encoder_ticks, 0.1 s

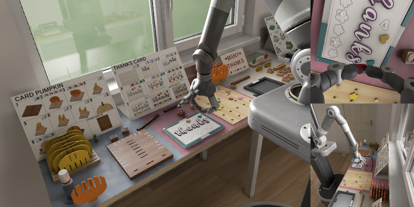R joints -4 37 5 125 -13 18 -9, 494 67 66, 5 1 -100, 94 35 5, 12, tips 0 -20 158, 30 113 167, 0 16 160, -30 105 171. Torso joints 781. Base. Camera -277 681 701, 78 -37 -51, -48 -87 -10
2000,2469,2101,3467,1898,2255,1947,12,0,-20,158,30,113,167,0,16,160,-30,105,171,781,0,0,2048

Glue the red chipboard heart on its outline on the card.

2006,2488,2164,3428,1814,2295,1813,0,0,-17,156,30,114,167,0,11,158,-30,105,172,781,0,0,2048
